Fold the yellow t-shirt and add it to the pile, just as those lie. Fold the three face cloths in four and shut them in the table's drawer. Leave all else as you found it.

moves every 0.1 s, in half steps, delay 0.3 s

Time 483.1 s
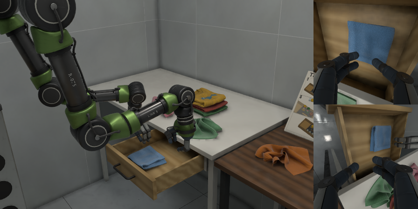C523 R513658521474585546447447567028t500477646i512522647m488522647e445609461 L476678567524595482441529575027t500522645i512478646m488478646e390606544

L513552480t500498499i500502499m500502499
L512550482t500493497i500506498m500506498
L508546486498500499500t500498500i500503500m500502500
L505538491t500495499i500504499m500504499
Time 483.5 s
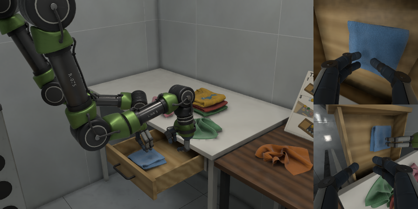C523 R513658521474585546447447567028t500477646i512522647m488522647e445609461 L479687563526594479441533574017t500517645i512483647m488483647e393605544

L502526497500500497500t500488496i500510497m500510497
L498516499t500500501i500501500m500501500
L496508502t500498500i500503500m500503500
L493504505t500499500i500503500m500502500
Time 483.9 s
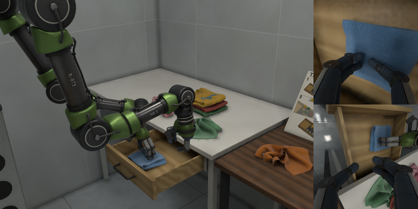C523 R513658521474585546447447567028t500477646i512522647m488522647e445609461 L481695560527594478441534574009t500512644i512487645m488487645e398603545

L490504510t500500501i500502500m500502500
L487502513t500503502i500501500m500501500
L485502516m500500501
L483502515t500505503m500499501
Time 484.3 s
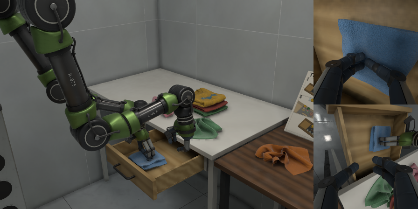C523 R513658521474585546447447567028t500477646i512522647m488522647e445609461 L481696561528594478442534574000t500506642i512490645m488491645e398603545

L483502515i500500501
L483502515
L483502518t500505502
L485502516
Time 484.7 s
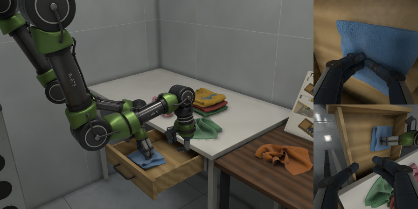C523 R513658521474585546447447567028t500477646i512522647m488522647e445609461 L479696563528594478442534574000t500506643i512490645m488490646e397604545

L486502514
L487502510
hold
hold
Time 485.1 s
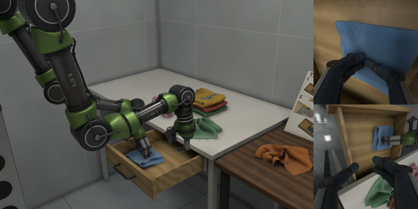C523 R513658521474585546447447567028t500477646i512522647m488522647e445609461 L477696566528594478442534574000t500506643i512490646m488490646e395604546

hold
R502496501498496499500 L494488501t500505502
R506492502495494496500 L494472501t500506502i500499500m500498500
R509486505495490493500 L497450500t500507502i500497500m500496500
R511484506495488491500 L499434502500502500500t500507501i500495500m500495500
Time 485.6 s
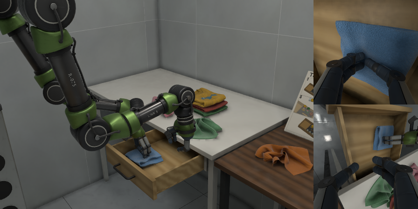C523 R513658521474585546447447567028t500477646i512522647m488522647e445609461 L476696567528594478442534574000t500507643i512490646m488490646e394605546

R515480507495484491500 L497416508503512502500t500506501i500494500m500495501
R519478508494482488500 L494404513508524503500t500505500m500496500
R522474507493480487500 L493394528511534506500t500504500i500496500m500496500
R524474509491480485500 L492394539512540507500t500504500i500496500m500496500
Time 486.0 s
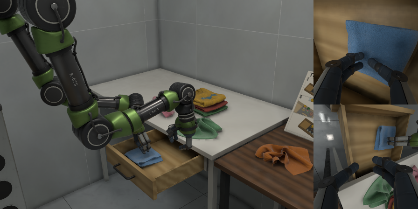C523 R514657522474587543442451565028t500477646i512522647m488522647e447608462 L476689567527594479442534574009t500514645i512488646m488487646e391606545

R523472510491478485500 L494400546514542508500m500496500
R523472510491478485500t500501500i500499500m500499500 L497410546515542507500t500502500i500497500
R523472510491478485500 L504422539515540504500
R524474509491478485500 L512434533514540501500t500501500
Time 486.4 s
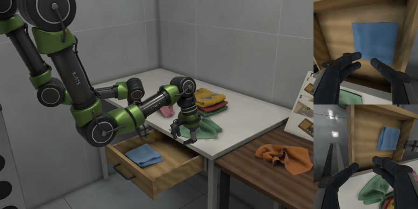C523 R519653523476590536431459559028t500477646i512522647m488522647e450608465 L475671571521596479456528585020t500519645i512482646m488482646e388606545

R524474509493478487500 L518442529514542501500
R524474509493478487500 L523446529514542498500
R523474510491478485500 L526450531514542498500
R523472510491478485500 L529454531514542498500
